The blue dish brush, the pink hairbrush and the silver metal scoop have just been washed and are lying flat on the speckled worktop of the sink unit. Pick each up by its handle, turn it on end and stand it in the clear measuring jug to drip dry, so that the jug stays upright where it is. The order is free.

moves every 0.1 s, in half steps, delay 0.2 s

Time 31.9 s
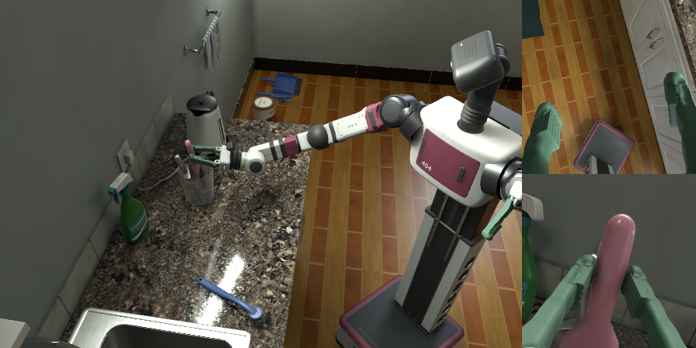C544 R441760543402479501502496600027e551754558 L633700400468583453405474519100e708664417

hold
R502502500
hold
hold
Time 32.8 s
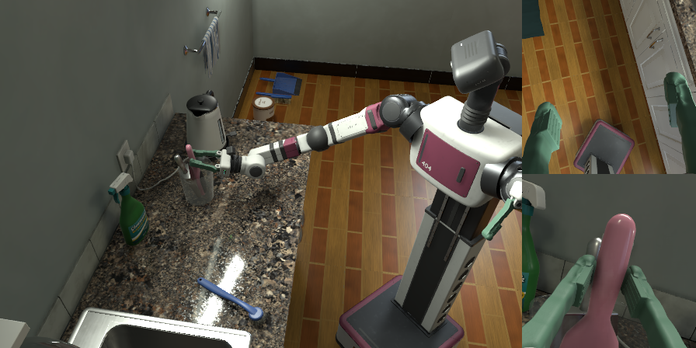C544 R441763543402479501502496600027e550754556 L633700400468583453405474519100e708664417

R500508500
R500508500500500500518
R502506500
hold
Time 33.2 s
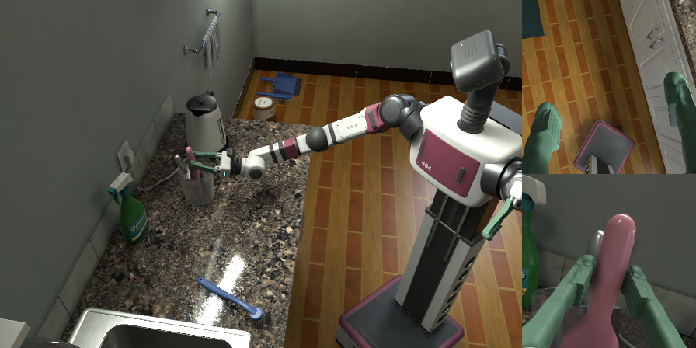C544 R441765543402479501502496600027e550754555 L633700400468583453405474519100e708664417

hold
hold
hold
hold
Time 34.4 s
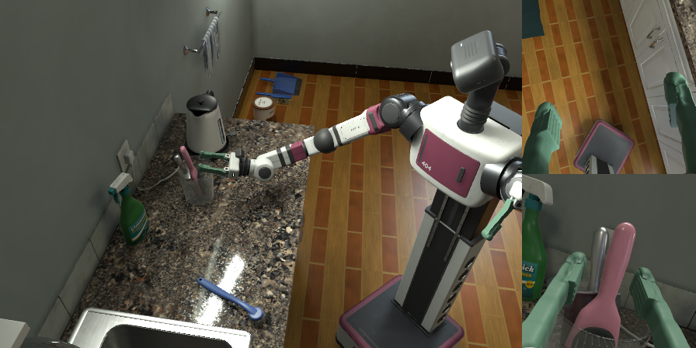C544 R452764541402481501502499600046e560762562 L633700401468583453405474519100e708664417

R528474431482500492500
R518476415476500487500
R513480404475500484500
R510484394474500478500
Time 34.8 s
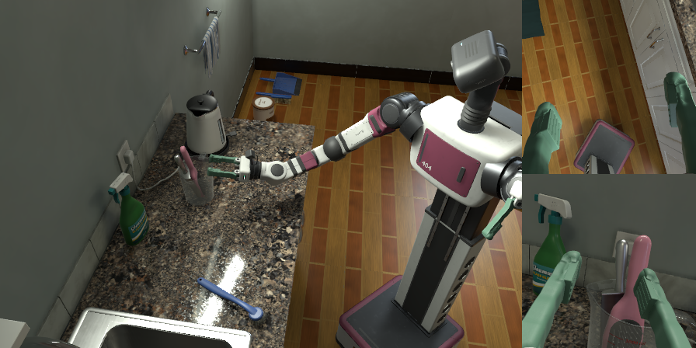C544 R459759524401490503502515599057e565769554 L633700401468583453405474519100e708664417

R510486386471498474500
R513484381472498470500
R516482378473498466500
R520478377474496461500
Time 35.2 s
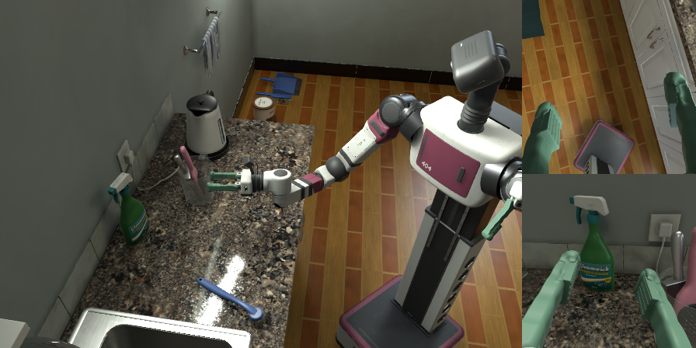C544 R461756502400508502505533594057e564771530 L633700400468582453405474519100e708664417

R525472378475496457500
R532466382476494453500
R539460387477492450500
R547454391479490450500
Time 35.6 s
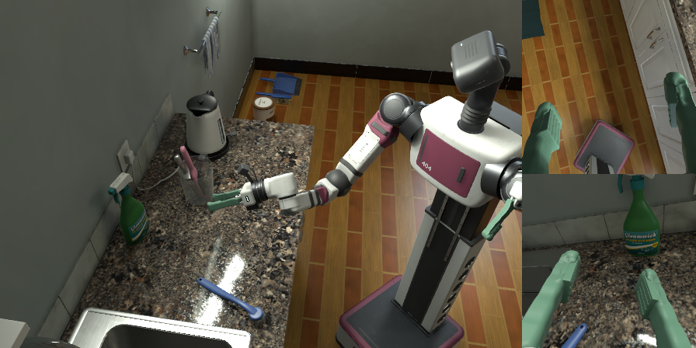C544 R466750474408539494515548586057e559759507 L633700400468583453405474519100e708664417

R550452396481490449500
R547456408484492453500
R540462422488492460500
R527474446491494473500
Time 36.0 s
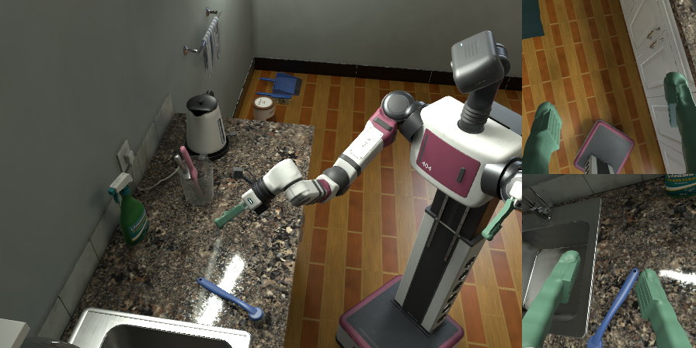C544 R477740451429568481528553580057e554739492 L633700400468582453405474519100e708664417

R517486469494496483500
R507494488
R500498498
hold
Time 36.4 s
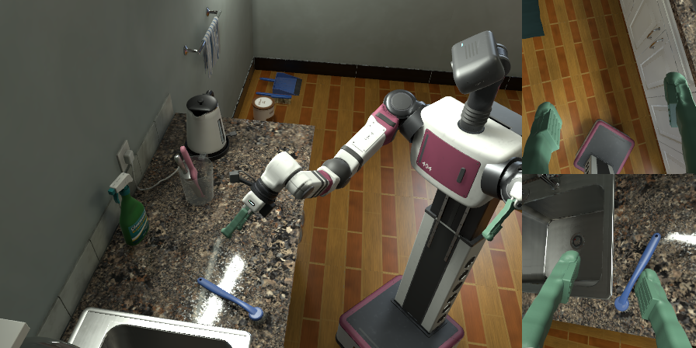C544 R481736442440576475533552579057e553729488 L633700400468583453405474519100e708664417

hold
hold
R500504500 L500506500
R500514500e500514500 L500514500e500514500
R500524500e500524500 L500524500e500526502
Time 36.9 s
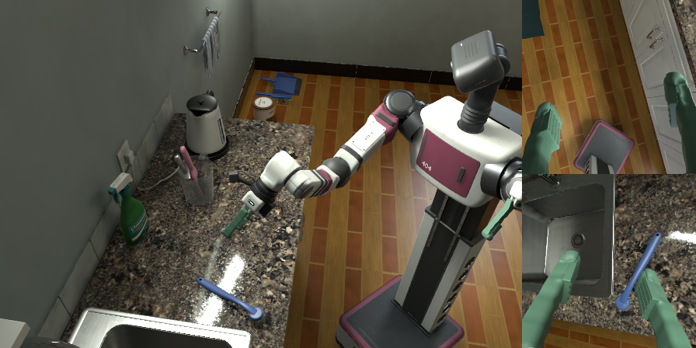C544 R481736442440576475533552579057e553729488 L633700400468583453405474519100e708664416

R500534500e500532500 L500532500e500534502
R500540500e500538500 L500540500e500540498
R500548500e500546502 L500548500e500546494
R500550500e500546502 L500550500e500546494
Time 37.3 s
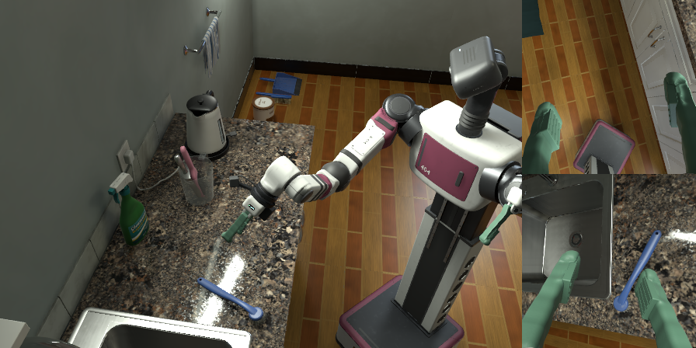C544 R481742442440576475533552579057e553736488 L633707400468583453405474519100e708671416

R500544500e500542500 L500544500e500542498
R500540502e500540500 L500538500e500540500
R500538502e500538500 L500538502e500540500
R500540502e500538500 L500540502e500540500
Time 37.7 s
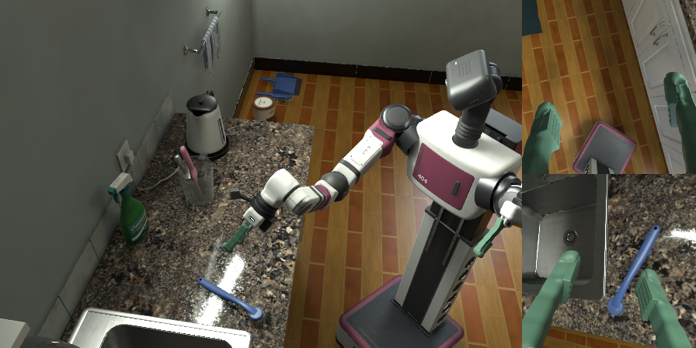C544 R481753442440576475533552579057e553746488 L633717400468582453405474519100e708681415

R500538500e500538500 L500538500e500540500
R500540500e500538500 L500540500e500540500
R500538500e500538500 L500538500e500540500
R500536500e500536500 L500536500e500538502
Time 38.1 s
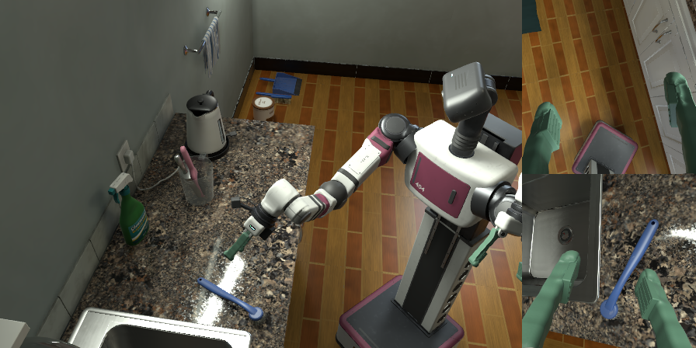C544 R481763442440576475533552579057e553755488 L633727400468583453405474519100e708690415

R500538500e500538500 L500538502e500540500
R500538502e500538500 L500538502e500540502
R500540500e500540500 L500538500e500540502
R500540500e500538500 L500540500e500540500
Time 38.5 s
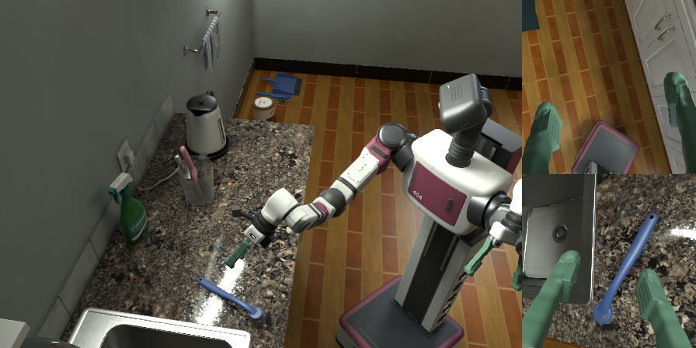C544 R481770442440576475533552579057e553764488 L633735400468583453405474519100e708698415

R500540500e500538500 L500540500e500540500
R500540500e500540500 L500540500e500540500
R500540500e500540500 L500540500e500542500
R500540500e500540500 L500540500e500542500
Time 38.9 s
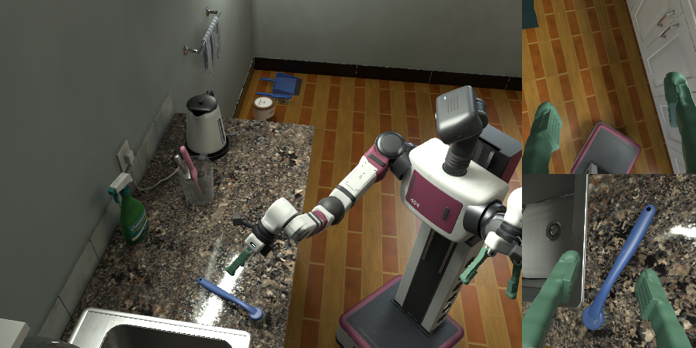C544 R481781442440576475533552579057e553773488 L633745400468583453405474519100e708707415

R500542500e500540500 L500542500e500542500
R500540500e500540500 L500540500e500540500
R500534502e498536500 L500534502e501536504
R500524502e498528499 L500524502e501532510
